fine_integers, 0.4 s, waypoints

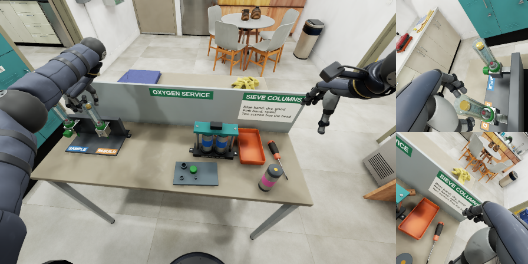R 504 -289 1203, 0 0 -100, 100 0 0, 96, tips 15 -12 123, 21 106 124, 4 106 125, -13 107 122, -28 104 102. L 609 486 1100, 0 0 -100, 62 -78 0, 44, tips 15 -17 124, 24 -76 125, 6 -77 126, -10 -40 66, -21 -39 59. Base. Camera 129 7 1514, 67 5 -74, 8 -100 0
50367,-28927,120260,-22211,-22216,10,9600,1495,-1202,12307,2111,10564,12424,395,10633,12532,-1254,10668,12163,-2815,10436,10223,60943,48580,110038,-29621,-10397,-29,4412,1471,-1744,12431,2418,-7638,12498,618,-7673,12562,-1010,-3983,6573,-2121,-3948,5948,0,0,0

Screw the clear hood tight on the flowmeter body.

50375,-28967,120245,-22210,-22214,8,9600,1492,-1201,12307,2112,10562,12425,393,10631,12533,-1256,10666,12164,-2816,10434,10224,61013,48527,110007,-29664,-10253,-20,3272,1478,-2411,12434,2418,-7072,12499,616,-6983,12490,-1029,-3997,6490,-2173,-3935,5908,-14,-1,1
